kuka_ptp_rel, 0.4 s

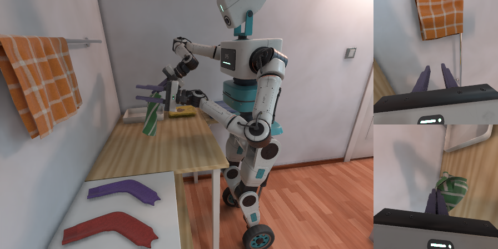R joints 105 19 -105 118 48 -98 18, 529 -88 1068, 79 -22 -58, -59 3 -81, 3. L joints 29 38 -49 122 -39 -49 -16, 593 131 1128, 97 -18 17, -18 0 98, 37. Torso joints 398. Base. Camera 518 985 1322, -13 -91 -40, -98 17 -6

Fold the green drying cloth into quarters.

R: GRIP(0.0)
